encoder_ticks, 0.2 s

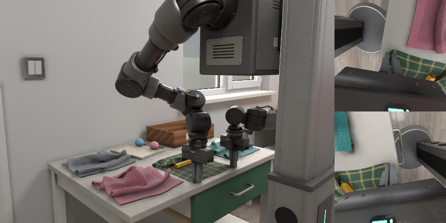R joints -12 21 -50 120 27 -97 -65, 226 -150 14, 1 0 -100, -100 -3 -1, 2. L joints 61 0 -127 112 -67 -41 115, 226 72 13, 0 0 -100, 100 3 0, 8. Torso joints 868. Base. Camera -420 796 410, 74 -66 -15, -67 -74 0
1911,2284,1479,3418,2351,941,1309,2,2737,2042,601,3319,1290,1585,3358,8,868,0,0,2048

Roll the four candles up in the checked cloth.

1911,2283,1480,3418,2351,941,1308,0,2736,2044,601,3315,1295,1586,3349,5,868,0,0,2048
